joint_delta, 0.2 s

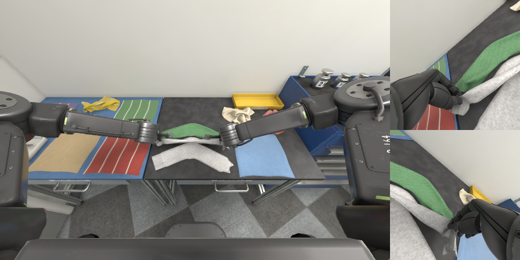R joints 100 33 -128 118 -140 69 -64, 497 -129 882, 3 -1 -100, 98 -21 3, 0, tips 11 43 103, 18 38 104, 2 44 107, -10 38 103, -23 40 92. L joints 98 42 -127 118 37 -65 107, 507 171 881, 3 0 -100, -98 -18 -3, 0, tips 12 -32 105, 18 -43 106, 4 -41 106, -11 -38 102, -24 -40 92. Torso joints 729. Base. Head 0 50. Camera 131 0 1395, 64 0 -77, 0 -100 0

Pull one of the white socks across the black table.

R478502490533465527537500t508534475i497479487m503484491r500501500l500500500 L477510492534459477532500t507459473i496525486m500513492r500500500l500500500 B500500500 E501500
